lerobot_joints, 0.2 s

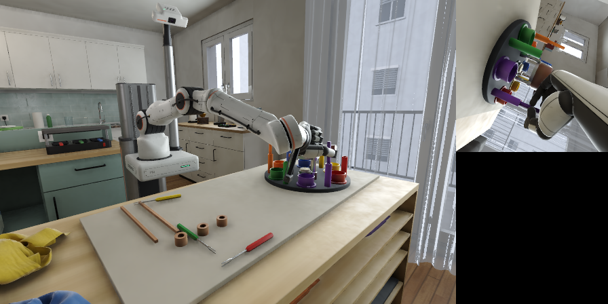R joints -9 70 39 37 114 132, 760 392 143, 34 90 -28, -93 36 -1, 0, tips 24 51 154, 26 76 157, 9 62 94, -14 59 84, -31 58 76. Torso joints 511. Base. Camera 1200 -330 315, -81 55 -20, 57 82 -3
{"j1.pos": -9.2, "j2.pos": 69.6, "j3.pos": 39.3, "j4.pos": 37.4, "j5.pos": 114.0, "j6.pos": 131.6, "grip.pos": 0, "thumb_x.pos": 24.0, "thumb_y.pos": 51.3, "thumb_z.pos": 154.2, "index_x.pos": 26.2, "index_y.pos": 76.1, "index_z.pos": 157.1, "middle_x.pos": 9.3, "middle_y.pos": 62.1, "middle_z.pos": 94.3, "ring_x.pos": -14.2, "ring_y.pos": 59.3, "ring_z.pos": 83.6, "little_x.pos": -30.9, "little_y.pos": 58.0, "little_z.pos": 76.0, "t1.pos": 511.1, "forward.pos": 0.0, "left.pos": 0.0, "turn_left.pos": 0.0}

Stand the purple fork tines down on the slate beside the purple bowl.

{"j1.pos": -9.2, "j2.pos": 70.4, "j3.pos": 38.8, "j4.pos": 37.4, "j5.pos": 113.8, "j6.pos": 131.5, "grip.pos": 0, "thumb_x.pos": 24.5, "thumb_y.pos": 54.4, "thumb_z.pos": 152.6, "index_x.pos": 26.5, "index_y.pos": 73.8, "index_z.pos": 156.0, "middle_x.pos": 9.2, "middle_y.pos": 62.4, "middle_z.pos": 94.1, "ring_x.pos": -14.3, "ring_y.pos": 59.3, "ring_z.pos": 82.8, "little_x.pos": -30.5, "little_y.pos": 58.4, "little_z.pos": 75.6, "t1.pos": 511.1, "forward.pos": 0.0, "left.pos": 0.0, "turn_left.pos": 0.0}
